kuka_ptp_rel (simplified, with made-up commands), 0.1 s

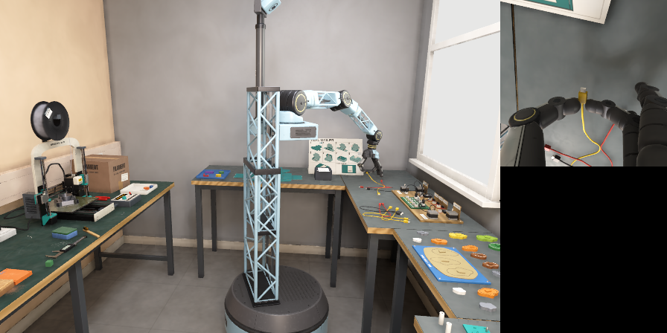R joints -36 85 -16 44 25 57 28, 804 455 57, -10 4 -99, 98 -16 -10, 7, tips 0 -17 158, 30 98 175, 0 13 161, -30 95 176. Torso joints 737. Base. Camera -506 -1774 635, 19 96 -21, 98 -19 0

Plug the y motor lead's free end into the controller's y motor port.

PTP_REL {A1 -0.22, A2 1.07, A3 -0.45, A4 -0.22, A5 0.10, A6 -1.54, A7 1.89}
GRIP(0.0)
